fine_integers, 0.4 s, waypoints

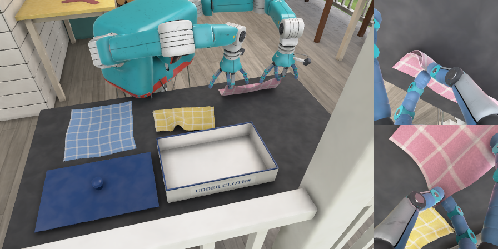R 391 32 82, 0 1 -100, 70 -72 -1, 0, tips 0 4 122, 75 0 121, 0 17 122, -75 0 122. L 546 173 83, 0 -1 -100, 70 -72 0, 0, tips 0 -4 121, 75 0 122, 0 -18 121, -75 0 122. Base. Camera 786 -804 719, -43 59 -69, 82 57 -3
39051,3155,8214,-29005,-11815,3,0,0,380,12160,7548,0,12141,0,1715,12244,-7525,0,12155,54625,17287,8299,29067,11791,-28,0,0,-435,12147,7536,0,12163,0,-1772,12120,-7491,0,12150,0,0,0

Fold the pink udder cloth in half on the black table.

42865,-183,4077,-29015,-11818,-45,0,0,1439,11432,7513,0,12156,0,-94,11282,-7491,0,12170,58259,13975,4082,29138,11591,40,0,0,-1519,11405,7545,0,12156,0,-209,11357,-7499,0,12143,4,-1,2
